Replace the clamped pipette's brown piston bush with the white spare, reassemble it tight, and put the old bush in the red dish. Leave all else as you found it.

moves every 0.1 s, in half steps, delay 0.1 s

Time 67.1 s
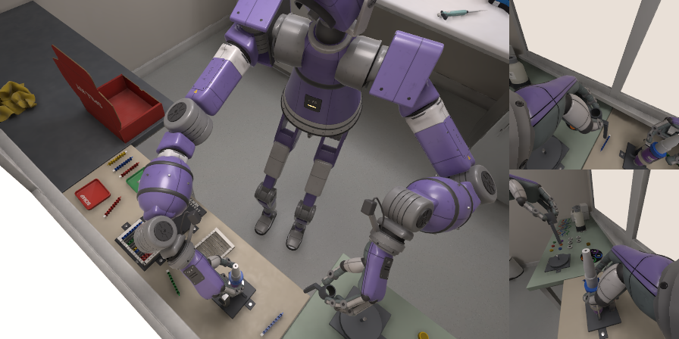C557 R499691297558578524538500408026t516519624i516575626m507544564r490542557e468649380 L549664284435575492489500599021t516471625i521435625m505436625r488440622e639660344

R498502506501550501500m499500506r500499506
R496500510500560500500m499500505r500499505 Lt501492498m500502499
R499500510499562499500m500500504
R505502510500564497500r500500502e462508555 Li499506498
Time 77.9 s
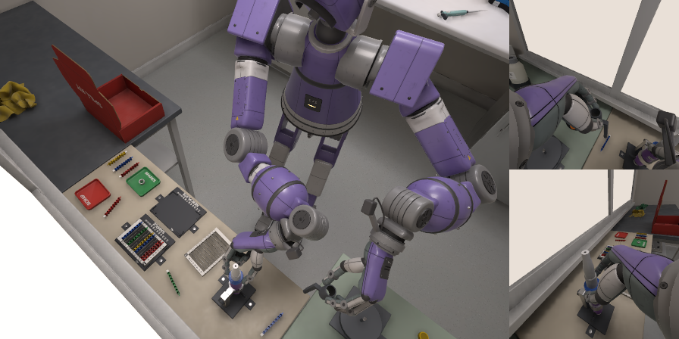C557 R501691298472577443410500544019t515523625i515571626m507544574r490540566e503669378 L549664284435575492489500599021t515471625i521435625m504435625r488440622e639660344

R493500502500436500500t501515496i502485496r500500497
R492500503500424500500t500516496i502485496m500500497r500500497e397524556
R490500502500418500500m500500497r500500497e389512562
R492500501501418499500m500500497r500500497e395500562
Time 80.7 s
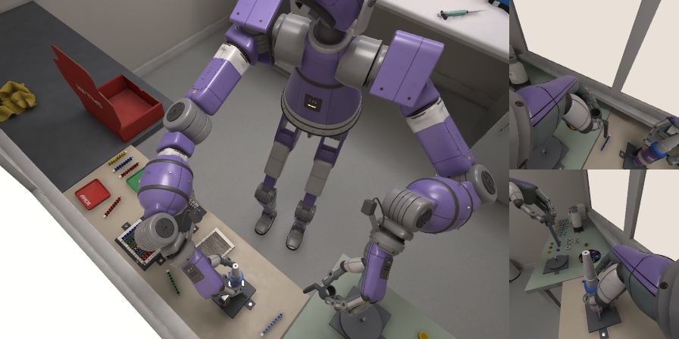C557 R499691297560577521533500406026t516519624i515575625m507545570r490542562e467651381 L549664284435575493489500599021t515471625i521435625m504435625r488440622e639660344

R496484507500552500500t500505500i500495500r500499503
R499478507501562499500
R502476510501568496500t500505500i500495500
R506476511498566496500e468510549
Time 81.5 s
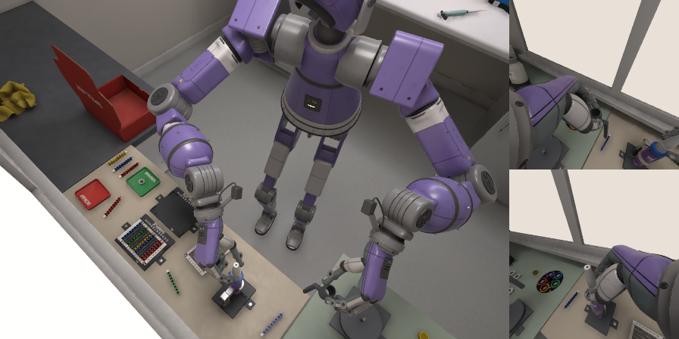C557 R499683298555576466447501415014t515527624i515567625m507543574r490540566e451658402 L549664284435575492489500599021t515471625i521435625m504435625r488440622e639660344

R503496503497554497500i500502500
R501502501500538500500
R501500499500524500500
R501502499501512499500
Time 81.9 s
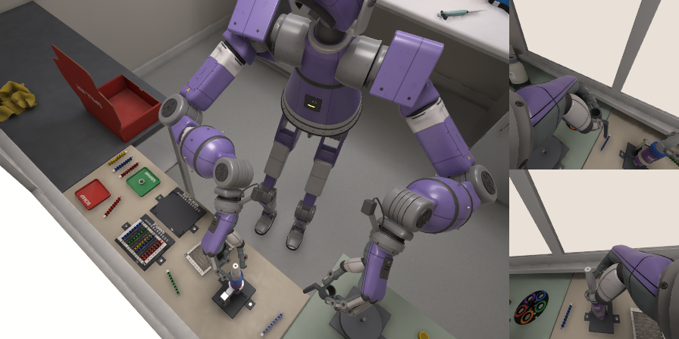C557 R500681298540575447421500439015t515526624i516568625m506544574r490540566e459665399 L549664284435575492489500599021t515471625i521435625m504435625r488440622e639660344

hold
hold
R499500501500502503500i500499500
Rt500503500i500497500m500500499r500500499
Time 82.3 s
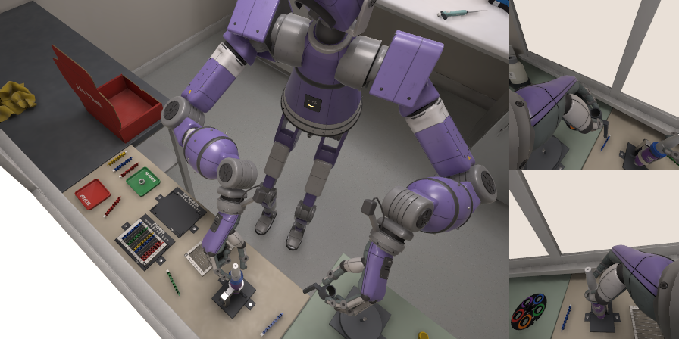C557 R499682298540575447419501441015t515526624i516568625m506544574r490540566e459666399 L549664284435575492489500599021t515471625i521435625m504435625r488440622e639660344

Rt500501500i499500500m501500500r499500500
Rt500504500i500497500r500500501
Ri500496500m500500501r500500501
Rt500503500
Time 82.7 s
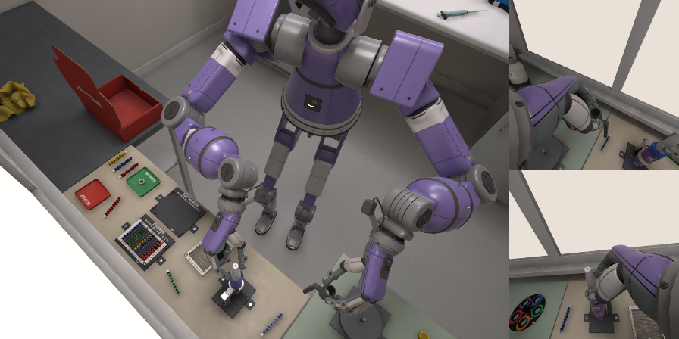C557 R499682298539575446419500441010t515530624i515565625m507543574r490540567e459666399 L549664284435575492489500599021t515471625i521435625m504435625r488440622e639660344

Rt500503500i500496500
Rt500501500i500498500r500500499
Rt500505498i501494498m500500498r500500498
Rt500510497i501490497m500500497r500500497
Rm500500497r500500497
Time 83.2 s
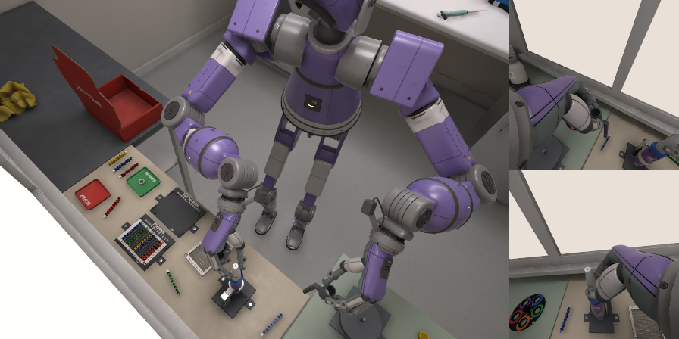C557 R499682298539575447419500441007t515531624i516562625m506543574r490540566e459666399 L549664284435575492489500599021t515471625i521435625m504435625r488440622e639660344

Rt501510498m500500497r500500497
R500498500m500500497r500500497
R500494500i501491497m500500497r500500497
R500490500m500500497r500500497
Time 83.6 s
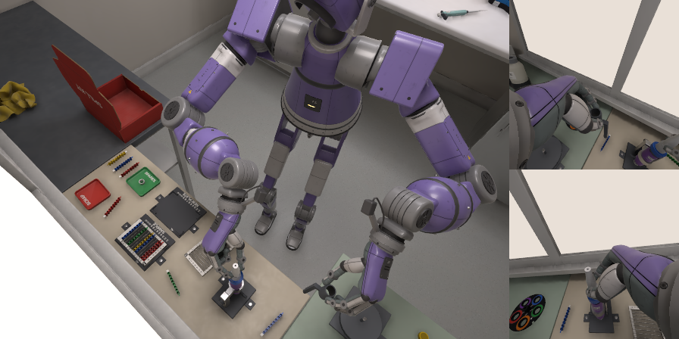C557 R499681298539575447419500441005t515532624i515561625m506544570r490540561e459666399 L549664284435575492489500599021t515471625i521435625m504435625r488440622e639660344

R501488501
R501490501m500500497r500501497
R500494500
Rm500500497
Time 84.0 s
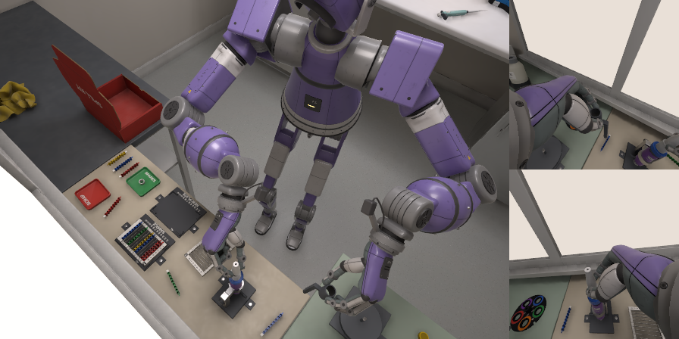C557 R500679298539575447419500441005t515532624i515561625m506544566r490541558e459665398 L549664284435575492489500599021t515471625i521435625m504435625r488440622e639660344

Rm500500497r500501499
R500500500
hold
R500496500m500501499r500501499
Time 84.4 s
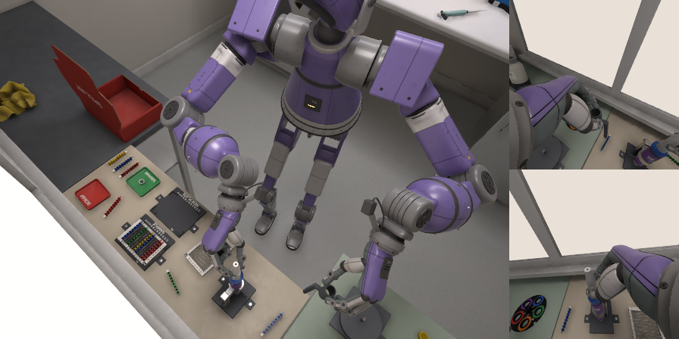C557 R499679298539575447419500441005t515532624i515561625m507544563r490542556e459665398 L549664284435575492489500599021t515471625i521435625m504435625r488440622e639660344

R500480500
R500462500t501508498i501492498
R501450501i501493498e493472483
R502446504
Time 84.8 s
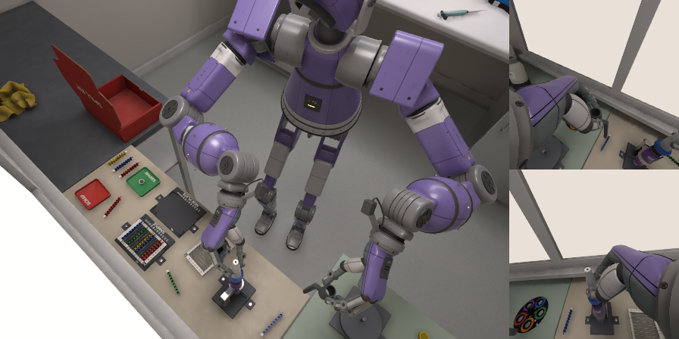C557 R500674298539575446419500441006t515532624i515561625m507545562r490543555e459663397 L549664284435575492489500599021t515471625i521435625m504435625r488440622e639660344

R505454512501500501500t501507498
R513466525
R524484542
R532502558500498500500i501493498
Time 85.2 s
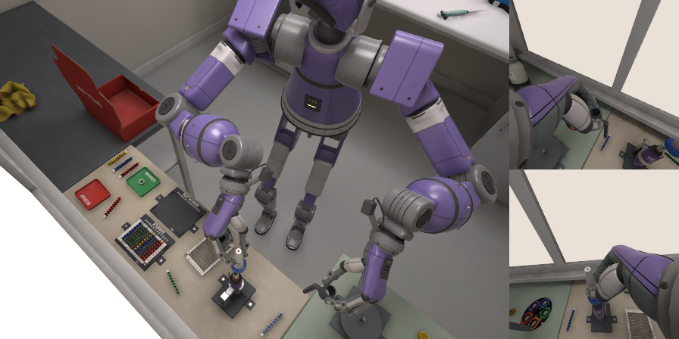C557 R502665304538576447419500441006t515532624i515561625m507545562r490543555e458660395 L549664284435575493489500599021t515471625i521435625m504435625r488440622e639660344

R530530556500492500500e489522530
R524556542500488500500e487526542
R515580529500482500500e488532550
R510594519500480500500e488532556
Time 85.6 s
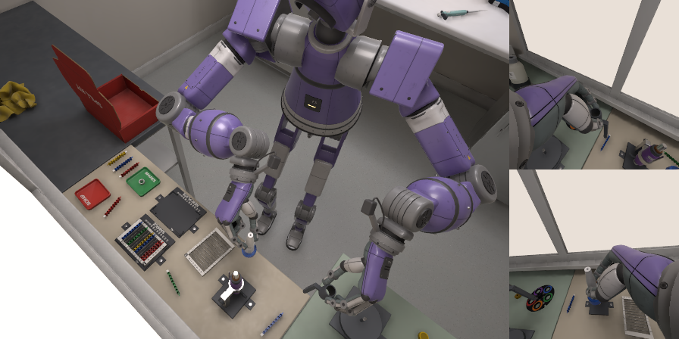C557 R508673313541575449423499436006t515532624i515561625m507545562r490543555e456664401 L549664284435575492489500599021t515471625i521435625m504435625r488440622e639660344

R508606518501478499500e491532559
R508602515500478500500e493526553
R507600514500480500500e499524544
R505598512500484500500e504524535
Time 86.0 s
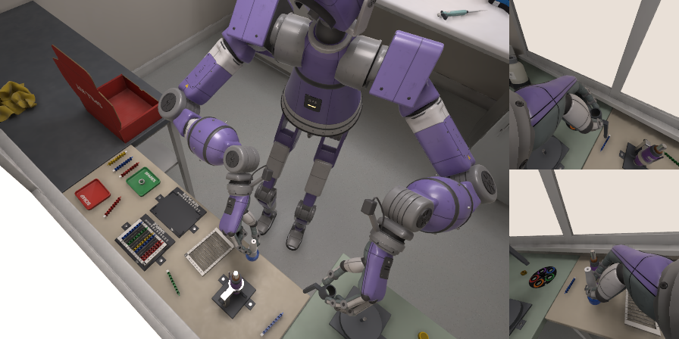C557 R510694317549576456434499425006t515532624i515561625m507545562r490543555e454670412 L549664284435575492489500599021t515471625i521435625m504435625r488440622e639660344

R503590508500490500500e510524528
R502584504e517526520
R500564500e516522512
R500548500
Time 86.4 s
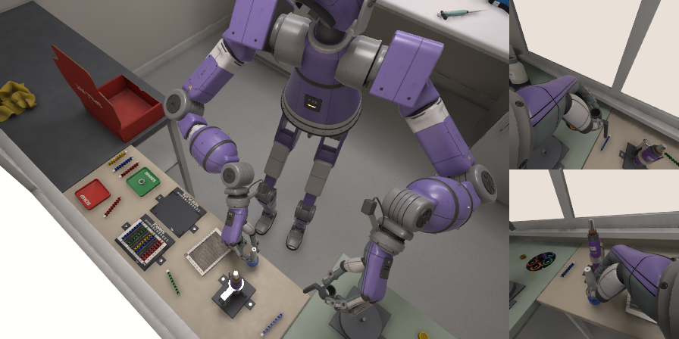C557 R510715318551576460439500421006t515532624i515561625m507545562r490543555e457676419 L549665284435575492489500599021t515471625i521435625m504435625r488440622e639660344

R500532500500500500500
R500526500
R500516500
R500512500
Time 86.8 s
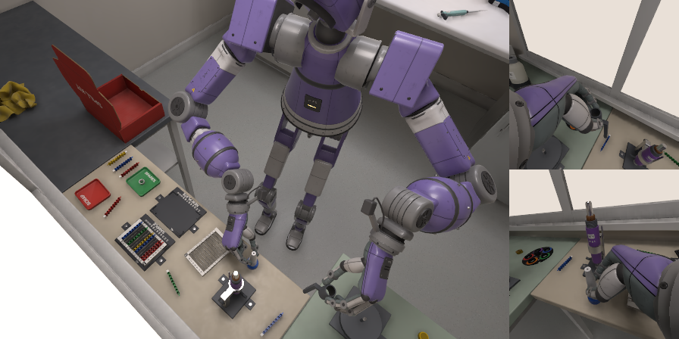C557 R510720318551576460439500421006t515532624i515561625m507545562r490543555e459678420 L549664284435575492489500599021t515471625i521435625m504435625r488440622e639660344

hold
R500502500
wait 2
Rt500503499i500497499
Rt499500500i500499500
R500500500500498500500t500499500i500501500
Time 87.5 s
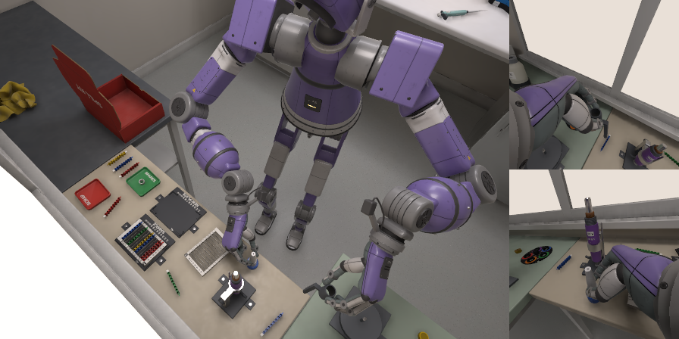C557 R510721318551576460439500421007t515531624i515562625m507545562r490543555e459679420 L549664284435575492489500599021t515471625i521435625m504435625r488440622e639660344

R500496500t500499500i500502500
R497478500t500498500i500502500
R497456500t500497500i500503500
R496434502t500494500i500506500m500499504r500499504e475472492
